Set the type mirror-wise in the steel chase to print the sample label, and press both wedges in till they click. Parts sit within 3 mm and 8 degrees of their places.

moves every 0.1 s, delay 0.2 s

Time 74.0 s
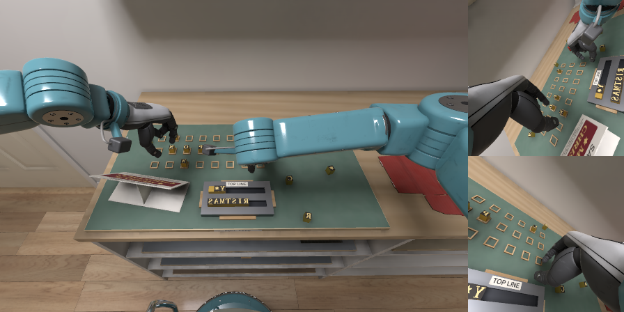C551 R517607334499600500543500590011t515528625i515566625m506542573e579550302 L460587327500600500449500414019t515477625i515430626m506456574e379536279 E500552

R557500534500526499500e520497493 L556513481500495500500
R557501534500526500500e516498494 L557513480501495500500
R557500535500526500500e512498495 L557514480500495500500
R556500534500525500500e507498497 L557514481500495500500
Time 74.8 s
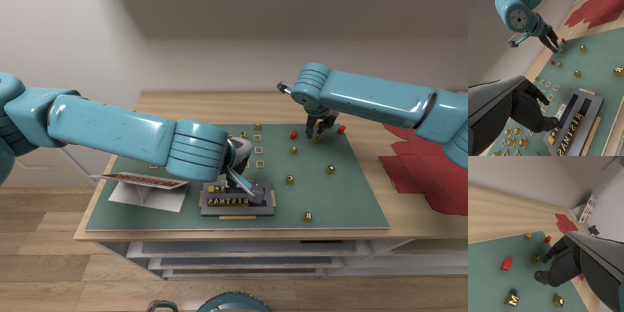C551 R564608361500600499592501539011t515528625i515566625m506543574e589549298 L506598311500600499462499408019t515477625i515430626m506456574e425545305 E500552

R504510503 L556513480501496500500e565527493
L556513480500496499500e560539484
L552514481500496499500e555533480
L545515484500496499500e547524478
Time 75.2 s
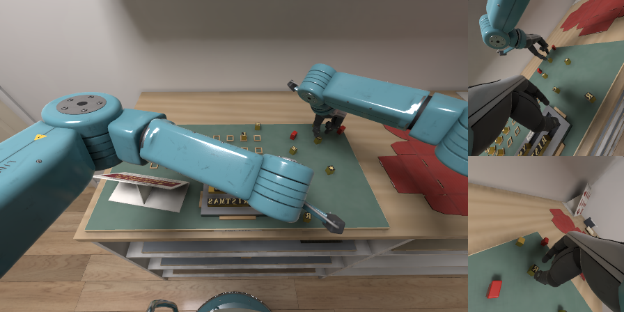C551 R568612364500600500594501534011t515528625i515566625m506543574e589551298 L530604303500600500468500405019t515477625i515430626m506456574e452556302 E500552

L529517490e529522481
L514517495500499500500e512522486
L504511499e503514493
hold
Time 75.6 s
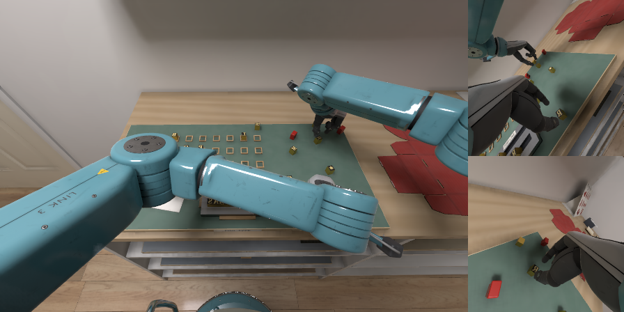C551 R568612364500600500594500534011t515528625i515566625m506543574e589551298 L543611298500600499472499404019t515477625i515430626m506456574e466566294 E500552

hold
hold
Rt500497500i500503500 L499510501501500500500t500496500i500503500e497509496
Rt500495500i500505500 L499519501t500494500i500506500e496514494
L499518500t500494500
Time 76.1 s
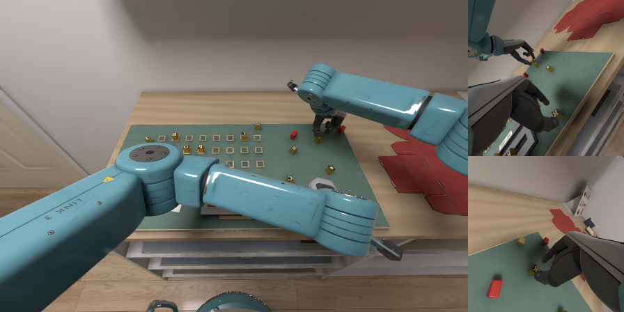C551 R568611363500600500594500534011t515528625i515566625m506543574e589551298 L544611298500600500472500404019t515477625i515430626m506456574e466568293 E500552

L500511500500500499500t500495500i500506500
Lt500495500i500506500
Lt500495500i501506500
L500500500t500495500i501506500
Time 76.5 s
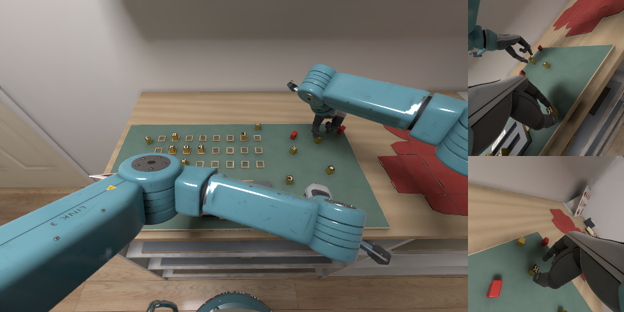C551 R568611363500600500594500534019t515523625i516570625m506543574e589551298 L543618298500600500472500404009t515470625i515436626m506456574e465571292 E500552

Lt500497499i500504499
Lt501493497i501507497m500500498
L500499500i501507497m500500497
L500488500t501491498i502508498m500500497
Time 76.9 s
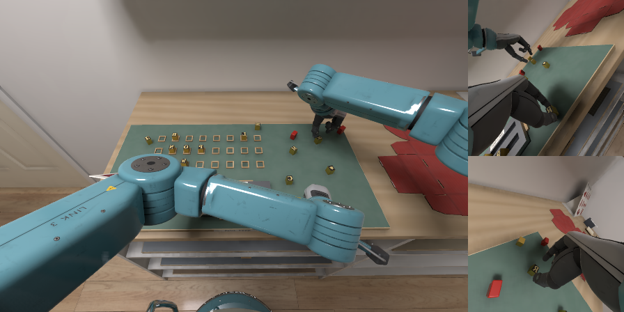C551 R568611364500600500594500534019t515523625i516570625m506543574e589551298 L543618298500600500472500404005t515468625i515440626m506456574e465571292 E500552

L499477502i501508498m500500497
L492473508499498501500m500500497
L482476515498496501500
L469485523496494501500m500500497e473488515
